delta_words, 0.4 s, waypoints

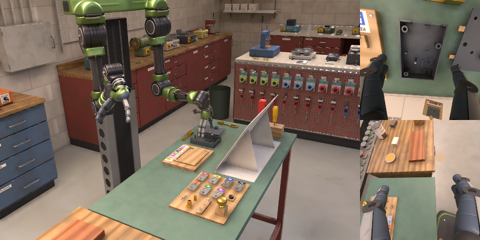R -296 517 1303, -21 75 -63, -91 9 41, 126, tips 0 -75 146, 12 74 147, -12 74 147. L 138 819 1831, 0 100 0, 50 0 87, 126, tips 0 75 145, 12 -74 147, -12 -74 147. Base. Camera 1760, -1 38 93, 100 3 0

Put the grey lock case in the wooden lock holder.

R right 0t500500500i500500500m500500500 L down 55 tipaway 0 B500500500
